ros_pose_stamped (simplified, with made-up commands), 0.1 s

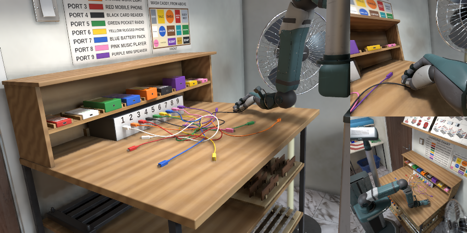R 256 610 797, -23 82 -52, 88 41 26, 0, tips 18 41 124, 24 50 125, 6 57 126. Base. Camera -909 7 1117, 75 61 -25, 61 -79 -8
pose: {position: {x: 0.2559, y: 0.6102, z: 0.7971}, orientation: {x: -0.415, y: -0.768, z: -0.352, w: 0.337}}
gripper: {position: 0.0000}
thumb: {thumb_x: 0.0178, thumb_y: 0.0410, thumb_z: 0.1238}
index: {index_x: 0.0236, index_y: 0.0500, index_z: 0.1248}
middle: {middle_x: 0.0063, middle_y: 0.0566, middle_z: 0.1265}
base: {forward: 0.0000, left: 0.0000, turn_left: 0.000}

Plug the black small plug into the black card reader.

pose: {position: {x: 0.2608, y: 0.6024, z: 0.8112}, orientation: {x: -0.421, y: -0.765, z: -0.354, w: 0.335}}
thumb: {thumb_x: 0.0167, thumb_y: 0.0561, thumb_z: 0.1177}
index: {index_x: 0.0215, index_y: 0.0435, index_z: 0.1220}
middle: {middle_x: 0.0056, middle_y: 0.0460, middle_z: 0.1214}
base: {forward: 0.0002, left: 0.0000, turn_left: 0.000}
